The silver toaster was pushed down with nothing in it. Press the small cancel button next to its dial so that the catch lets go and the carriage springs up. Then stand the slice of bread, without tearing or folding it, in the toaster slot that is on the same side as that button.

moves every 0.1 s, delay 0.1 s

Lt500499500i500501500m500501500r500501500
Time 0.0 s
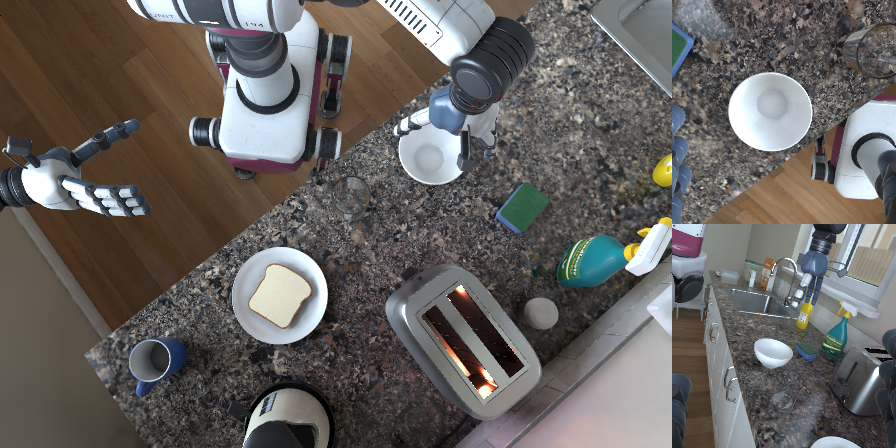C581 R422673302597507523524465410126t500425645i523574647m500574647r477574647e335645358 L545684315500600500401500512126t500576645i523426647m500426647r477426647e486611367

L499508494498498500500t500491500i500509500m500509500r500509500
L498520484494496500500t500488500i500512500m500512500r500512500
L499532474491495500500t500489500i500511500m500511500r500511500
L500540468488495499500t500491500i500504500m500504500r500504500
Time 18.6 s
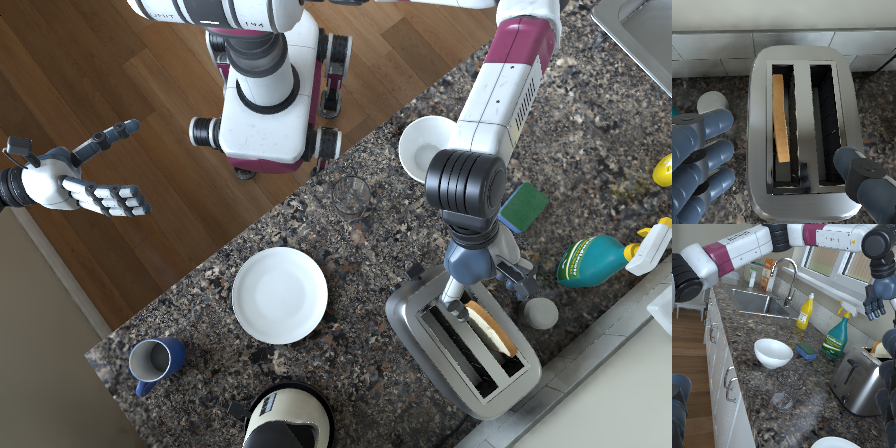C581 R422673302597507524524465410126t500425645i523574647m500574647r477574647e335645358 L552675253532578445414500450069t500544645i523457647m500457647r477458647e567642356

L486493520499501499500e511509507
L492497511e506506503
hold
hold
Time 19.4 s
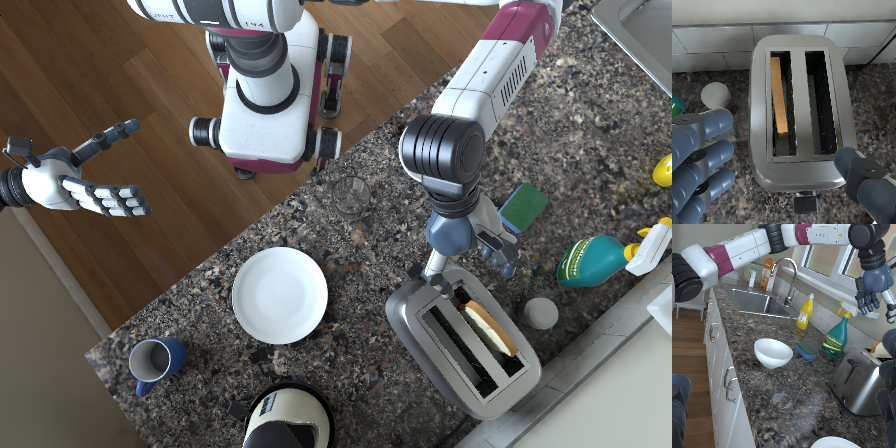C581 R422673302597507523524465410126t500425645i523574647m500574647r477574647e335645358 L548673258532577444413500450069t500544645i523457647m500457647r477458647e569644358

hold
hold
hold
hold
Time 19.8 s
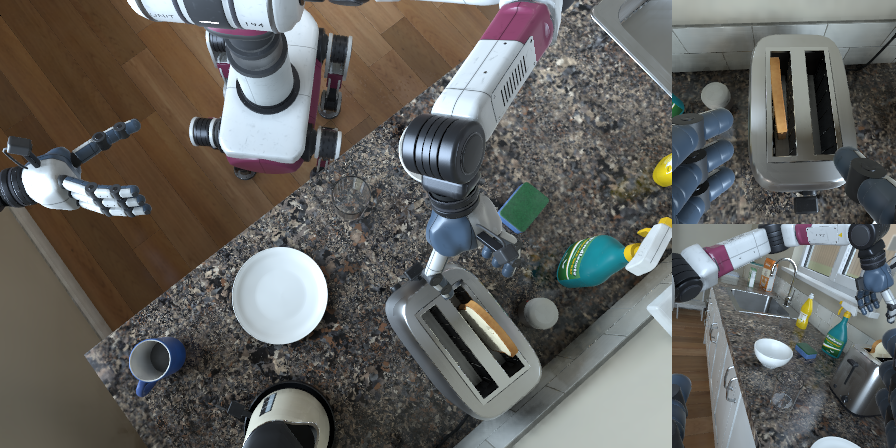C581 R422673302597507523524465410126t500425645i523574647m500574647r477574647e335645358 L548673258532577444413500450069t500544645i523457647m500457647r477458647e569644358

hold
hold
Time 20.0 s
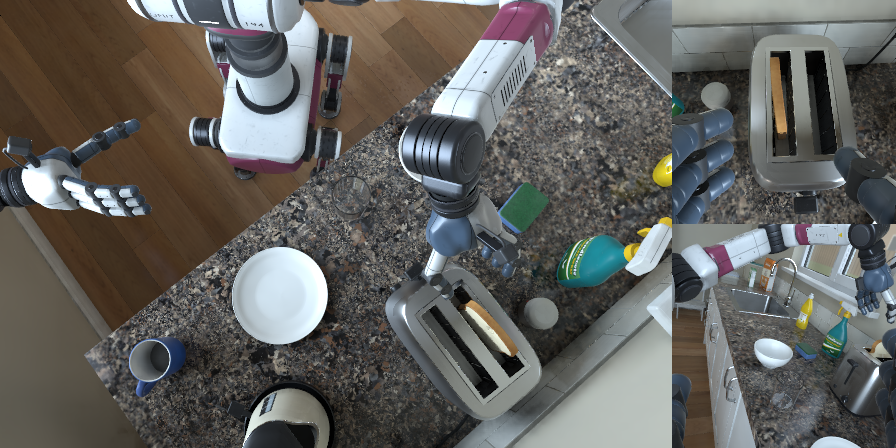C581 R422673302597507523524465410126t500425645i523574647m500574647r477574647e335645358 L548673258532577444413500450069t500544645i523457647m500457647r477458647e569644358

hold
hold
hold
hold
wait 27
done
